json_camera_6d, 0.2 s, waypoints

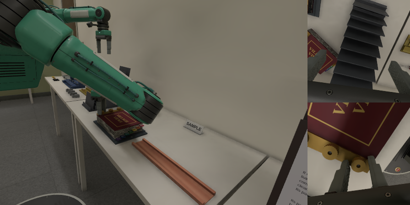R -273 45 854, -6 95 31, -22 29 -93, 32. L -312 -318 1017, -6 95 31, -71 -26 66, 110. Base. Camera 395, 6 -95 -31
{"right": {"position": [-0.273, 0.045, 0.854], "rotation": [0.973, 0.123, -0.197, -0.224, 0.288, -0.931], "gripper": 0.032}, "left": {"position": [-0.312, -0.318, 1.017], "rotation": [-0.704, 0.178, -0.687, -0.708, -0.259, 0.658], "gripper": 0.110}, "base": [0.000, 0.000, 0.000]}

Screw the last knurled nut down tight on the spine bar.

{"right": {"position": [-0.264, 0.019, 0.839], "rotation": [0.974, 0.120, -0.193, -0.220, 0.289, -0.932], "gripper": 0.042}, "left": {"position": [-0.312, -0.318, 1.017], "rotation": [-0.704, 0.180, -0.687, -0.708, -0.259, 0.657], "gripper": 0.110}, "base": [0.000, 0.000, 0.000]}
